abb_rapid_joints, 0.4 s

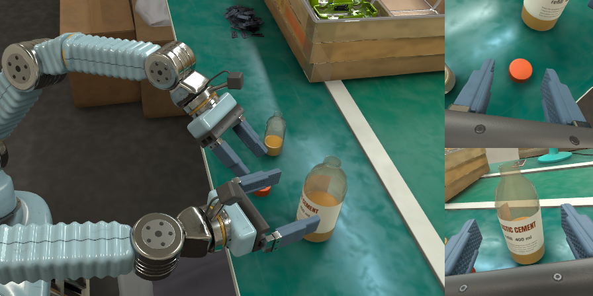R joints -1 7 -4 90 78 18 80, 673 -273 865, 95 29 -9, 29 -96 0, 94. L joints -32 38 6 54 -10 48 168, 650 -123 807, 57 -55 -61, -69 -72 1, 56. Torso joints 140. Camera 450 -718 1435, 17 70 -69, 98 -20 4
T_ROB_R: MoveAbsJ [-0.9,7.3,-4.3,89.6,78.3,17.7,80.2], vmax, fine, tool0;
T_ROB_R: g_MoveTo 94.0;
T_ROB_L: MoveAbsJ [-31.5,38.1,5.7,54.1,-10.0,47.9,168.2], vmax, fine, tool0;
T_ROB_L: g_MoveTo 56.0;
Set_torso [140.4];

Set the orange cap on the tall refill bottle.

T_ROB_R: MoveAbsJ [-1.9,11.5,-4.3,84.8,75.8,16.9,83.2], vmax, fine, tool0;
T_ROB_L: MoveAbsJ [-32.1,39.4,5.4,53.4,-10.2,47.2,168.7], vmax, fine, tool0;
